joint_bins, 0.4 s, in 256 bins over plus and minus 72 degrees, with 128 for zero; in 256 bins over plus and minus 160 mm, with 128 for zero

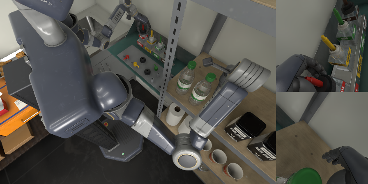R joints 63 69 -42 94 70 -99 -7, 493 -355 1230, 0 0 -100, 94 34 0, 96, tips 15 -12 123, 21 106 124, 4 106 125, -13 107 122, -28 104 102. L joints 38 47 -21 67 46 -89 -50, 583 338 1039, -1 1 -100, -79 62 1, 38, tips 16 -20 124, 24 -73 125, 6 -73 125, -10 -40 59, -21 -40 53. Torso joints 716. Base. Camera 59 -432 1744, 23 43 -87, 82 -57 -7

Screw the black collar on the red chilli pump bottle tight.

128 128 128 128 128 128 128 255 128 128 128 128 128 128 128 128 128 128 128 128 128 128 128 120 155 123 79 148 107 59 61 128 128 128 128 128 128 128 128 128 128 127 126 128 127 127 128 128 128 128
